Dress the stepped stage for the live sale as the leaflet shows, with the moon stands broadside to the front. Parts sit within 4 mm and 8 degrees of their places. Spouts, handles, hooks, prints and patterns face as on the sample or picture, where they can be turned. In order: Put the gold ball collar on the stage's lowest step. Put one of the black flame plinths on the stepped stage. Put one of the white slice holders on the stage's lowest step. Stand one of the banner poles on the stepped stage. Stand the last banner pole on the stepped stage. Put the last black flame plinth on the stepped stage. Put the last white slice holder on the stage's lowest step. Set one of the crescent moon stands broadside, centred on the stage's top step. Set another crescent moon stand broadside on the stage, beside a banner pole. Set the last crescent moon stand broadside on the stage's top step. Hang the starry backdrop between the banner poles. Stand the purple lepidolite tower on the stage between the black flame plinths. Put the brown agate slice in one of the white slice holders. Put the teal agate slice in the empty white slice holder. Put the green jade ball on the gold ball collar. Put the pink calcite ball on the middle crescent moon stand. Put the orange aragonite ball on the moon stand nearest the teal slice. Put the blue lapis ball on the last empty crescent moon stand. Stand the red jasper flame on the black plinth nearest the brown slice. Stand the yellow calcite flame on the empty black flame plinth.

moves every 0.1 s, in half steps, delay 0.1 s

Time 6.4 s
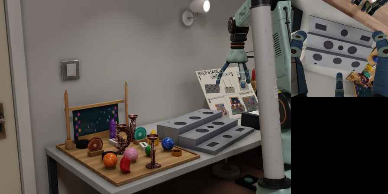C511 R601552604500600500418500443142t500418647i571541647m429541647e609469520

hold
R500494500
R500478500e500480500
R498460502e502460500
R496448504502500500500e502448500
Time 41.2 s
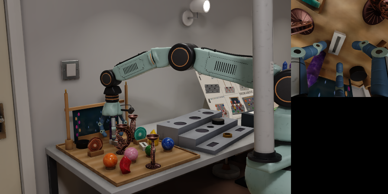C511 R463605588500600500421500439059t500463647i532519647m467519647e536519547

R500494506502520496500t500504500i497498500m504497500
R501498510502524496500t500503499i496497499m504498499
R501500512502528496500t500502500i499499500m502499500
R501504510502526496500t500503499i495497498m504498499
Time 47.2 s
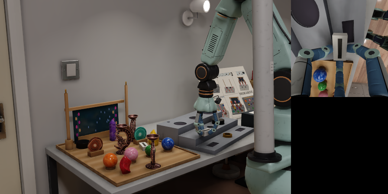C511 R562600572498600506524506403030t500478646i521512646m480511646e587460536

R528538496502482498500
R514528499502488500500m510494496
R504514498
R500504500
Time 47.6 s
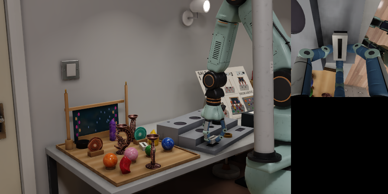C511 R567607571498600506535507407030t500478646i521512646m480512646e586463542

R500500500
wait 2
R500504500498500498500
R500506502498500496500
R500508502
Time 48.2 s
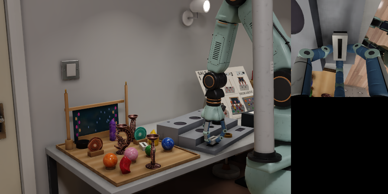C511 R567608571499600506535506407030t500478646i521512646m480512646e585464543

R500510500
R500510500
R500510500
R500512500
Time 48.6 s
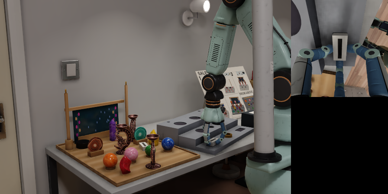C511 R567610572499600505535505406030t500478646i521512646m480512646e584465545

R500510500
R500500500
hold
hold
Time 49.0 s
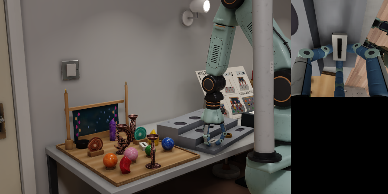C511 R567610572499600505535505406030t500477646i521512646m480511646e584466545

Ri490493496m509494496
hold
hold
Rt500507497i493495497m507496497
Rt500502499i498499499m502499499
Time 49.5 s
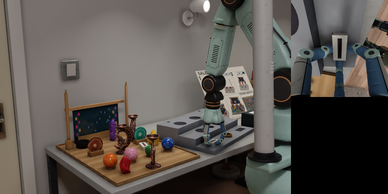C511 R567610572499600505535505406031t500477646i521512646m480511646e584466545

Rt500499500i501501500m499501500
Rt500497500i503502500m497502500
Rt500496500i504502500m496502500
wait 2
Ri502501500
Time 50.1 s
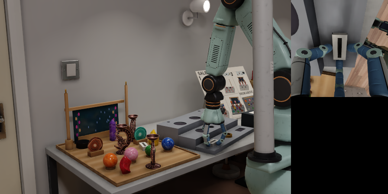C511 R567610572499600505535505407038t500473647i524514646m477513646e584466545

R500498500m498501501
R500486500
R498474500i499499500m499500500
R488464503498502500500i498499500
R475456510498504502500
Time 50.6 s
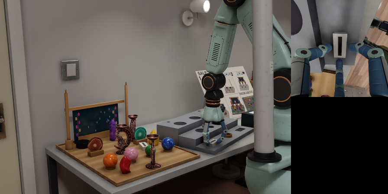C511 R567607572499600506535505406041t500472646i526514646m476514646e585464543

R455442521498512504500i499500500m500501500
R440434528496520506500
R428432533497522508500
R424436537497524508500
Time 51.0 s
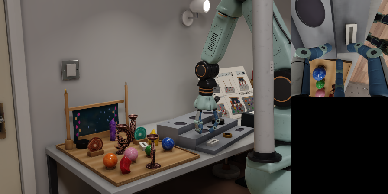C511 R558595576497600504526505404040t500472646i524514646m476514646e589460536

R423440541497524508500
R421444544497524508500
R419448548499524508500
R419452552499524510500
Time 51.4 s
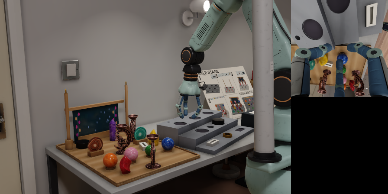C511 R541582584492600503508503400040t500472646i524514646m476514646e587459535

R420456554499524510500
R420458556499524510500
R418458556501524510500
R420458556501522510500
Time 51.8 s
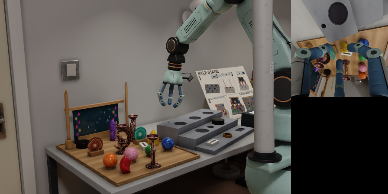C511 R521570597485599504487502401040t500472646i524514646m476514646e580465540

R420456556501522510500
R420458556501524510500
R420458556503524510500
R420458556503524510500
